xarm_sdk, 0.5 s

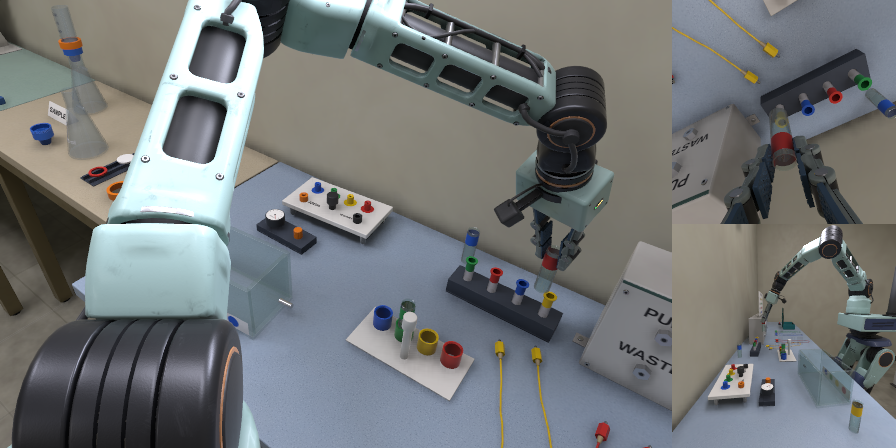R 603 -128 967, 38 -9 -92, 22 98 0, 23. Base. Camera -38 -191 1443, 64 46 -62, 60 -80 2
arm.set_servo_cartesian([603.5, -127.5, 967.0, -180.0, 23.2, 167.3])
arm.set_gripper_position(139)
base.move(0.0, 0.0, 0.0)

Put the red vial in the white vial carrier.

arm.set_servo_cartesian([578.5, -111.7, 955.9, -179.9, 23.1, 168.8])
arm.set_gripper_position(115)
base.move(0.0, 0.2, 0.0)
